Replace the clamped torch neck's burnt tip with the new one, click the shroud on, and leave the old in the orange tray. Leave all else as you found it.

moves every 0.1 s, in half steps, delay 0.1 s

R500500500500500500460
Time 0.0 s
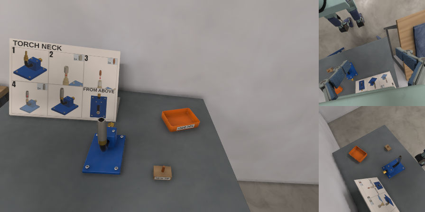C536 R389541292499600500400499501138e445478224

R517504511500506500460
R540510527500514500460
R570518544500524500460
R592524557500532500460
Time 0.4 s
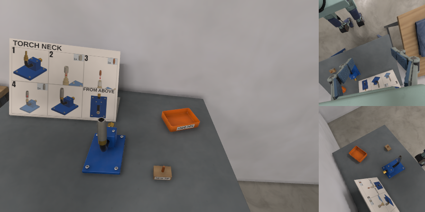C536 R395542296499600500400499508111e445478224

R607526566500538500460
R610526570500540500461
R610528570500540498500
R612528571500540498500
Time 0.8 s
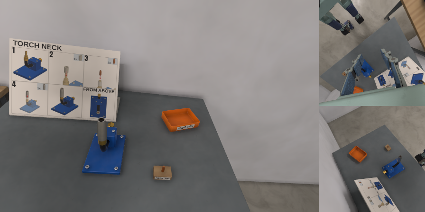C536 R419548311499600500407499537053e448479227

R612528571500538498500
R614528571500540498500
R610530570500540498500
R607532568502538498500
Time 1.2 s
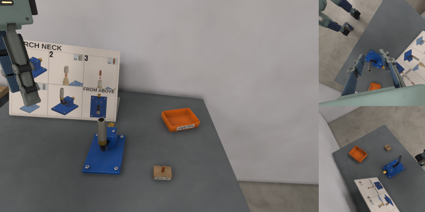C536 R444554327499600499423500563050e453481238

R596532560502534498500
R586534554502530498500
R573532548502526498500
R557526537502520498500
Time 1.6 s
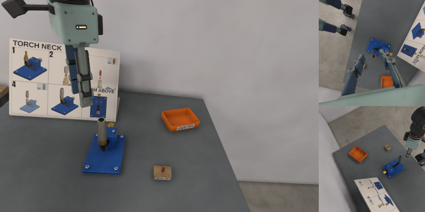C536 R464562340499600499441500581050e459487251

R533516522502512498500
R513506508
hold
R498498500500500500500
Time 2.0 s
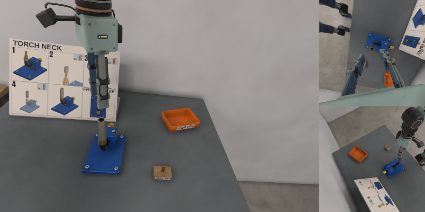C536 R471565344500600500448500585050e462491257

hold
hold
R500510500
R500524500
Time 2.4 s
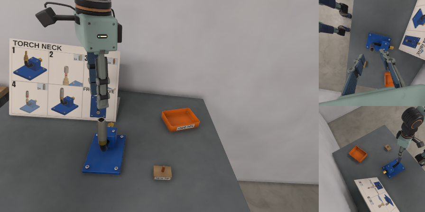C536 R471565344500600500448500585050e462491257

R502542500
R502556500
R500568500
R500574500
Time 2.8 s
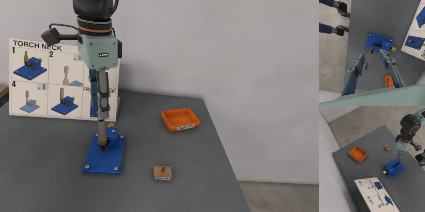C536 R471575344500600500448500585050e462491258

R500572500e510510512
R500566500e512510512
R500552500
R500534500
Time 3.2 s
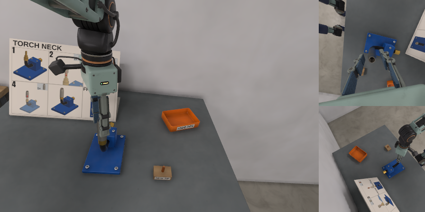C536 R471590344500600499448500585050e464494261

R500516500
hold
hold
R500500500500500500460
R500500500500500500460
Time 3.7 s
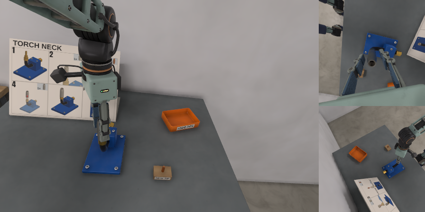C536 R471594344500600500448500585050e464494262

R500500500500500500460
R500500500500500500460
R500500500500500500469
hold
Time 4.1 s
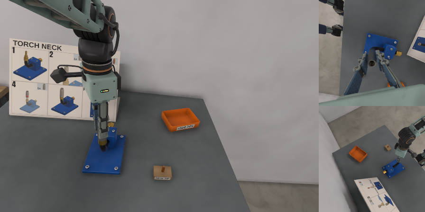C536 R471594344500600500448500585026e464494262

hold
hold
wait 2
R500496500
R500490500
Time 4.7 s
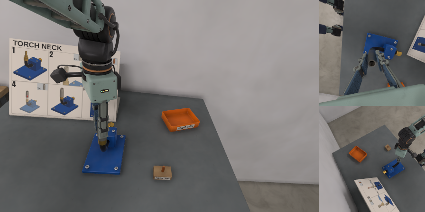C536 R471594344500600500448500585026e464495262

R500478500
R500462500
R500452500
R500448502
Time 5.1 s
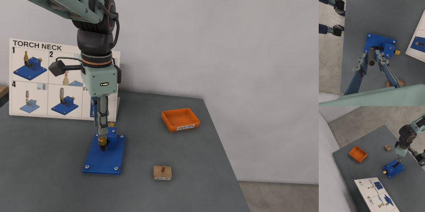C536 R471588344500600500448500585027e464494261

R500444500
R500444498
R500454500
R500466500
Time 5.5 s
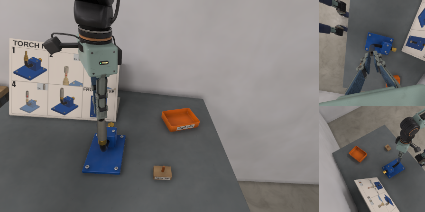C536 R471576344500600500448500585006e463492258

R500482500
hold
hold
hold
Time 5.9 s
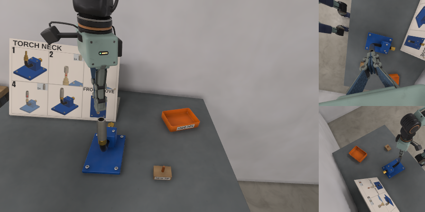C536 R471572344500600500448500585000e463491258

R500502500500500500540
R500500500500500500540
R500500500500500500540
R500500500500500500540
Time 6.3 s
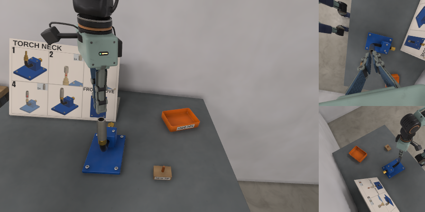C536 R471572344500600500448500585014e463491258

R500500500500500500529
hold
hold
hold
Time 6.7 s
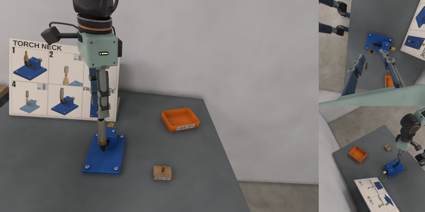C536 R471572344500600500448500585050e463491258

R500504500
R500516500
R500532500
R500550500
R500566500
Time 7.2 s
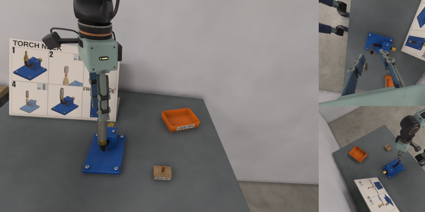C536 R471576344500600500448500585050e463492258

R500568500
R500558500
R498542500
R498526500
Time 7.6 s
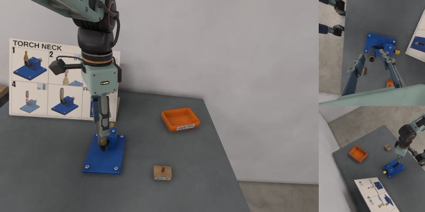C536 R471590345500600500448500585050e464494261

R500512500
hold
hold
R500498500500500500460
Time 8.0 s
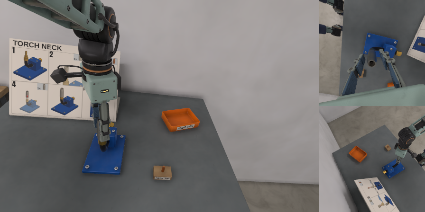C536 R471594345500600500448500585050e464495262

R500498500500500500460
R500500500500500500460
R500500500500500500460
R500500500500500500470
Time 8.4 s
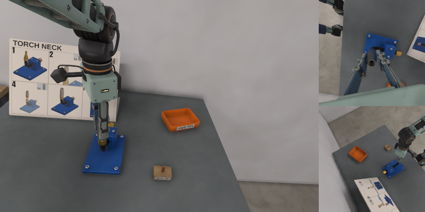C536 R471594345500600500448500585025e464494262

hold
hold
hold
R500496500
R500490500
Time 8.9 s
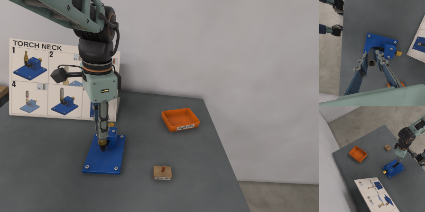C536 R471594345500600500448500585025e464494262

R500478500
R500468500
R500454500
R500446500
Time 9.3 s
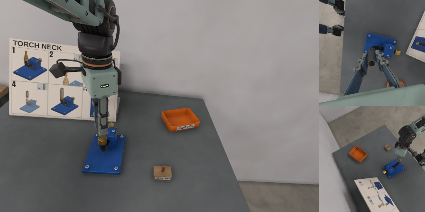C536 R471589344500600500448500585025e463494261

R500444500
R500446500
R500454500
R500466500
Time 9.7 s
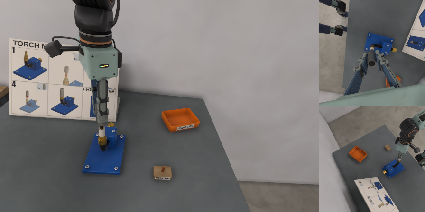C536 R471577344500600500448500585025e462492258

R500482500
hold
hold
R476500498500508500500
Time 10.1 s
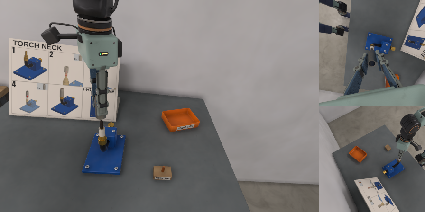C536 R471573344500600500448500585025e462491258

R450502498500518498500
R430516497500530498500
R421536497500538500500
R426564496500546500500e476504508
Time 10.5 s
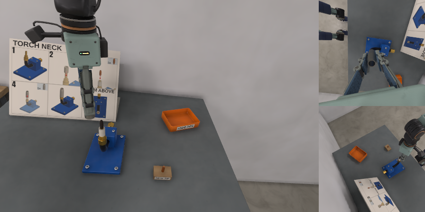C536 R461574344500600500459500591025e458491257

R430586497502550500500e479508515
R438598496502550500500
R444604497502548500500
R456608497502538500500
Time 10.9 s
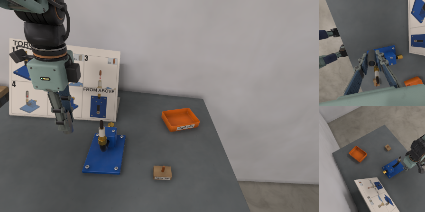C536 R446592343501600500495500600025e453493261

R472604498500526500500
R486594498500514502500
R496582499
R500562498502500500500
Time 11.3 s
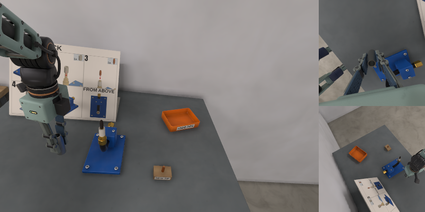C536 R439615343500600499517501599025e448499269

R500540500
R500522500
R500512500
hold
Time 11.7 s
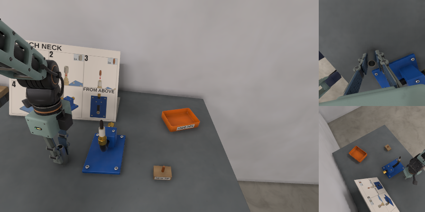C536 R439626343500600500517500599025e448503273

hold
R500502500500500500525
hold
hold
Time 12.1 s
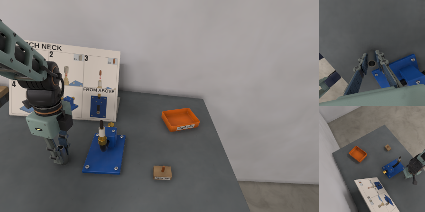C536 R439626343500600500517500599028e448503274

hold
hold
hold
R500496500
R500478500
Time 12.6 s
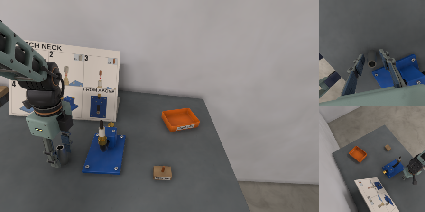C536 R439626343500600500517500599050e448503274

R500454500
R500430500500502500500
R504414501500506500500
R512404502500520500500
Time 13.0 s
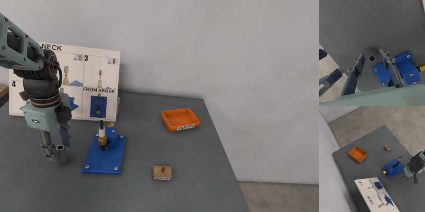C536 R439617343500600500517500598050e448499269

R522400502498536500500e508474465
R532400501498556500500e509478469
R544398503500576500500
R552406502500582500500
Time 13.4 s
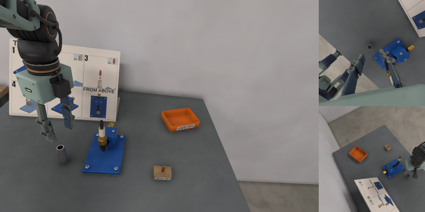C536 R443595343500600500544500590050e449493261

R558416503498586500500
R564442504498584500500
R568468505500580500478
R570492503500572498500
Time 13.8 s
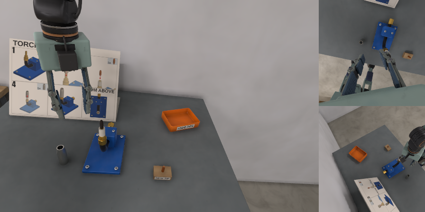C536 R456576344500600500589500546050e450490257

R564510502500560498500
R546524503500544500500
R528530502500526500500
R514536500498512498500
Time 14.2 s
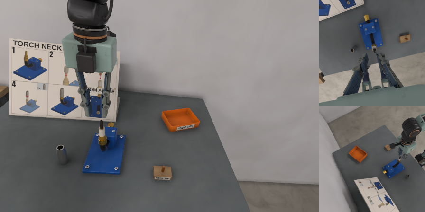C536 R469577344499600500600501501028e452492260

R502536498
R498530500
R500524500
R500514500
